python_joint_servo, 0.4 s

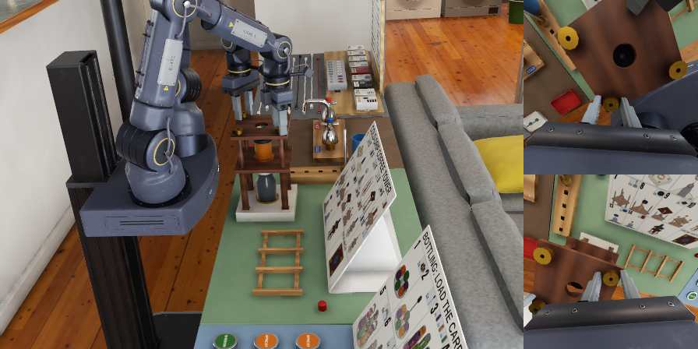R joints -58 35 -22 102 -4 58 17, 366 30 284, 0 0 -100, 40 -92 0, 35. L joints -13 -1 14 135 -21 58 4, 254 150 283, 0 0 -100, -60 -80 0, 35. Torso joints 586. Base. Camera 474 -1479 933, -10 88 -46, 99 7 -7
right.servo_j([-1.012, 0.612, -0.390, 1.774, -0.062, 1.010, 0.294])
right.gripper.move(0.035)
left.servo_j([-0.235, -0.026, 0.242, 2.357, -0.365, 1.005, 0.063])
left.gripper.move(0.035)
torso.move(0.586)
base.move(0.000, 0.000, 0.000)

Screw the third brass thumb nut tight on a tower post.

right.servo_j([-0.846, 0.581, -0.165, 1.780, -0.205, 1.018, -0.543])
left.servo_j([-0.219, -0.024, 0.258, 2.353, -0.363, 1.011, 1.019])
